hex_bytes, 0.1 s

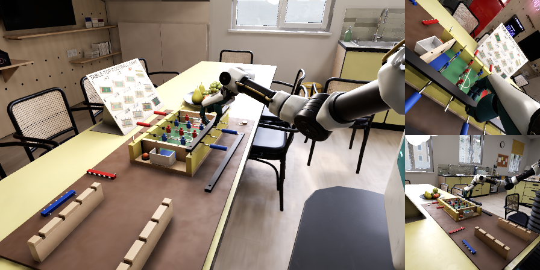R 36 413 941, 2 99 14, -93 -3 37, 15, tips 15 33 124, 24 62 125, 7 62 126, -10 42 56, -22 42 51. Base. Camera 1286, 0 45 90, 100 0 0

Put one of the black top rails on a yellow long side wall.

800800800800800800FED800800800800800800800800800800800800800800800800800800
